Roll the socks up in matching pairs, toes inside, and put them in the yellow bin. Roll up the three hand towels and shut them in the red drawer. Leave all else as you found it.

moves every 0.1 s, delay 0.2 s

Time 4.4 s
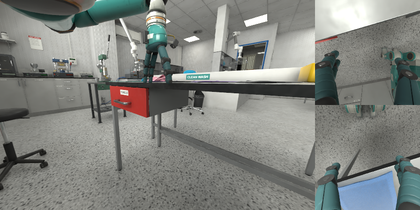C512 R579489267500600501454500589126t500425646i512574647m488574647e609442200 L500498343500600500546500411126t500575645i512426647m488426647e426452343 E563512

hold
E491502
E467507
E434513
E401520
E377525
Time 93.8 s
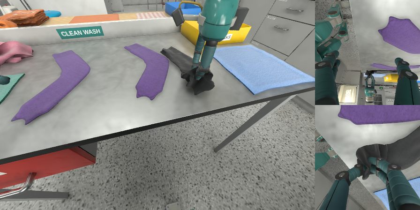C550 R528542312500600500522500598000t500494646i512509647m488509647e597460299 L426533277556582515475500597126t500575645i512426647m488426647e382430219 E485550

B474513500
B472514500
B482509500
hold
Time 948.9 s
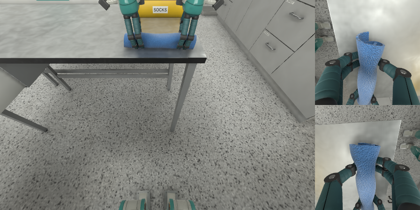C556 R523550354490599507500507400031t500475646i512523647m488523647e565462292 L484550356510599507501492600032t500526645i512477647m488476647e441465292 E500556

R500501500t500505499i500495499m500495499 Lt500496499i500504500m500504500
Rt500501500i500498500m500498500
Rt500500501i500500501 L500501500
Rt500499501 Lt500498500
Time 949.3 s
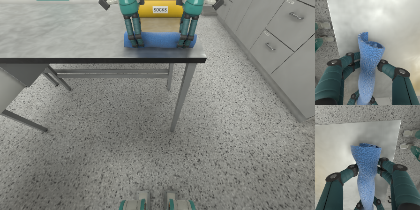C556 R523550354490599507500507400019t500481644i512517645m488517645e565462292 L484550356510599507501492600021t500520644i512481646m488482645e441465293 E500556

Rm500500501 Lt500499501i500502500m500501500
R500501500 Lt500500501i500501500m500500501
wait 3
Rt500499500 Lt500499500
R500501499 L500501500
hold
Lt500499500
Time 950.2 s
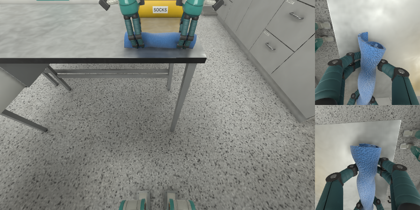C556 R523550354490599507500507400022t500479645i512518646m488519647e565463292 L484551356510599507501492600023t500521645i512482646m488482647e441465293 E500556

hold
hold
hold
L500501499
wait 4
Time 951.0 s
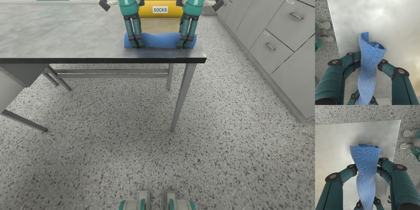C556 R523550354490599507500507400023t500478645i512518646m488518647e565462292 L484551356510599508501492600023t500522646i512482646m488482647e441465293 E500556

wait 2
R500497500 L500497500499500500500e502495500
R500493500 L500493500
R501488500499501500500 L501488500
R501484499 L500484499
R500484498 L500483497
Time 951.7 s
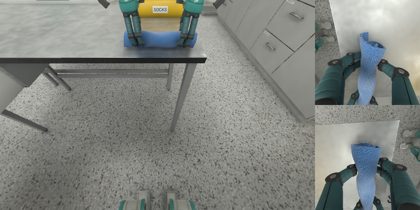C556 R523548354490599507500507400023t500478645i512518646m488518647e566461292 L484549356510599507501493600023t500522646i512482646m488482647e441463293 E500556

R500485497 L500485496
R499486495 L500486495
R499486493e506484499 L499486493
R499486491e507483498 L499487490
